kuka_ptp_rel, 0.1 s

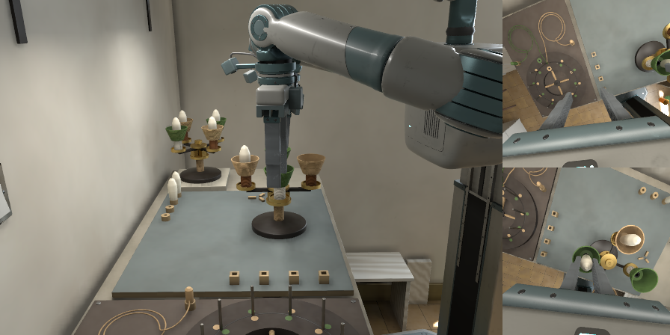R joints 105 11 -91 103 -80 88 -89, 533 51 245, 8 0 -100, 0 -100 0, 27. L joints 103 49 -84 100 -79 104 -148, 594 300 294, 0 0 -100, -37 -93 0, 70. Torso joints 741. Base. Camera 760 1056 564, -15 -94 -31, -99 16 -3

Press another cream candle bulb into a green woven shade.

R: PTP_REL {A1 -0.23, A2 0.05, A3 -0.16, A4 0.10, A5 -0.26, A6 -0.16, A7 0.02}
R: GRIP(0.0)
